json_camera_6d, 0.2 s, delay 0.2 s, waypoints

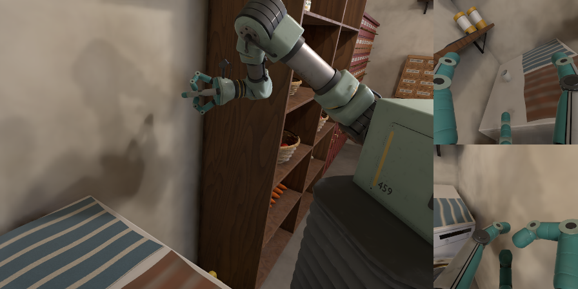R -93 -152 782, -96 15 -22, -24 -18 95, 9, tips 0 0 146, 16 10 109, -16 9 108. L 60 153 113, -92 -14 38, 40 -29 87, 142, tips 0 82 147, 71 -41 147, -71 -41 147. Camera 1274, 6 -92 -39
{"right": {"position": [-0.093, -0.152, 0.782], "rotation": [-0.107, -0.972, -0.209, -0.241, -0.178, 0.954], "gripper": 0.009, "thumb": [0.000, 0.000, 0.146], "index": [0.016, 0.010, 0.109], "middle": [-0.016, 0.009, 0.108]}, "left": {"position": [0.060, 0.153, 0.113], "rotation": [0.015, -0.945, -0.327, 0.402, -0.294, 0.867], "gripper": 0.142, "thumb": [0.000, 0.082, 0.147], "index": [0.071, -0.041, 0.147], "middle": [-0.071, -0.041, 0.147]}}

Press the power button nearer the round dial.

{"right": {"position": [-0.097, -0.111, 0.767], "rotation": [-0.112, -0.855, -0.506, -0.317, -0.452, 0.834], "gripper": 0.010, "thumb": [0.000, 0.000, 0.147], "index": [0.017, 0.010, 0.109], "middle": [-0.016, 0.009, 0.108]}, "left": {"position": [0.060, 0.153, 0.113], "rotation": [0.017, -0.945, -0.326, 0.402, -0.293, 0.868], "gripper": 0.142, "thumb": [0.000, 0.082, 0.147], "index": [0.071, -0.041, 0.147], "middle": [-0.071, -0.041, 0.147]}}
